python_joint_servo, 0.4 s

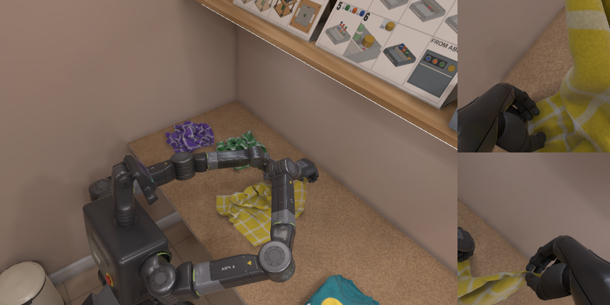R joints 117 37 -89 83 66 -64 47, 683 -172 231, 27 3 -96, 96 9 27, 0, tips 17 44 122, 22 59 125, 4 58 125, -12 54 122, -28 56 109. L joints 92 0 -76 35 69 -52 9, 745 -11 16, 6 -3 -100, -89 45 -7, 28, tips 15 -24 124, 21 -67 125, 4 -67 125, -13 -66 121, -28 -68 109. Torso joints 184. Base. Camera -125 -786 1239, 45 60 -66, 79 -62 -2
right.servo_j([2.041, 0.645, -1.553, 1.450, 1.154, -1.121, 0.819])
right.gripper.move(0.000)
right.move_thumb(0.017, 0.044, 0.122)
right.move_index(0.022, 0.059, 0.125)
right.move_middle(0.004, 0.058, 0.125)
right.move_ring(-0.012, 0.054, 0.122)
right.move_little(-0.028, 0.056, 0.109)
left.servo_j([1.608, 0.008, -1.327, 0.614, 1.197, -0.899, 0.153])
left.gripper.move(0.028)
left.move_thumb(0.015, -0.024, 0.124)
left.move_index(0.021, -0.067, 0.125)
left.move_middle(0.004, -0.067, 0.125)
left.move_ring(-0.013, -0.066, 0.121)
left.move_little(-0.028, -0.068, 0.109)
torso.move(0.184)
base.move(0.000, 0.000, 0.000)

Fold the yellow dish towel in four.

right.servo_j([2.042, 0.645, -1.553, 1.448, 1.155, -1.121, 0.817])
right.move_thumb(0.017, 0.054, 0.118)
right.move_index(0.021, 0.050, 0.122)
right.move_middle(0.004, 0.055, 0.123)
right.move_ring(-0.012, 0.055, 0.122)
left.servo_j([1.598, 0.029, -1.333, 0.655, 1.185, -0.898, 0.179])
left.gripper.move(0.016)
left.move_thumb(0.015, -0.029, 0.124)
left.move_index(0.021, -0.061, 0.125)
left.move_middle(0.004, -0.060, 0.125)
left.move_ring(-0.013, -0.060, 0.121)
left.move_little(-0.028, -0.062, 0.109)
